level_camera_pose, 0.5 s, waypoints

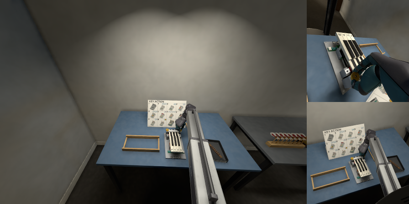R 255 758 661, 7 100 3, -87 8 -49, 20, tips 14 28 122, 24 62 123, 6 64 123, -8 29 72, -16 31 62. Base. Camera 872, 0 56 83, 100 0 0
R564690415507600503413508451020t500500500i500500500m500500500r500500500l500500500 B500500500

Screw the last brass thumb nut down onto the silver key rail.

R564690416507600496414508550004t503521492i498489497m499487495r500499494l500500495
